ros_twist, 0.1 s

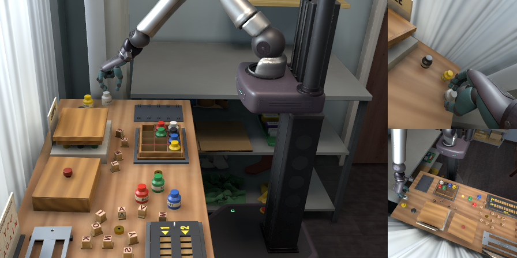R 622 -187 890, 0 0 -100, 99 -13 0, 33, tips 14 23 125, 24 71 126, 7 70 125, -10 40 66, -21 39 60. Base. Camera 465 1538 1693, -9 -86 -50, -100 8 5

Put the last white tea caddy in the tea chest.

twist: {linear: {x: 0.023, y: -0.029, z: -0.055}, angular: {x: 0.01, y: -0.01, z: 0.04}}
gripper: {position: 0.033}
thumb: {thumb_x: 0.000, thumb_y: 0.000, thumb_z: 0.000}
index: {index_x: 0.000, index_y: 0.000, index_z: 0.000}
middle: {middle_x: 0.000, middle_y: 0.000, middle_z: 0.000}
ring: {ring_x: 0.000, ring_y: 0.000, ring_z: 0.000}
little: {little_x: 0.000, little_y: 0.000, little_z: 0.000}
cmd_vel: {linear: {x: 0.000, y: 0.000}, angular: {z: 0.00}}
